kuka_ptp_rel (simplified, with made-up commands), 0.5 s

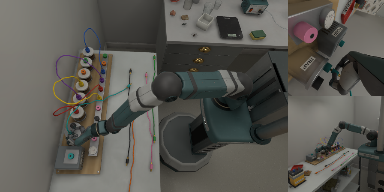R joints -14 65 86 -49 -82, 797 147 128, 88 -40 -26, 41 91 -2, 2, tips 18 34 106, 18 57 108, 6 45 63. Torso joints 747. Base. Camera 477 358 994, -5 -44 -90, -100 -1 6

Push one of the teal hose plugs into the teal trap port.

PTP_REL {A1 0.22, A2 1.67, A3 -1.21, A4 0.94, A5 -0.74}
GRIP(0.0)
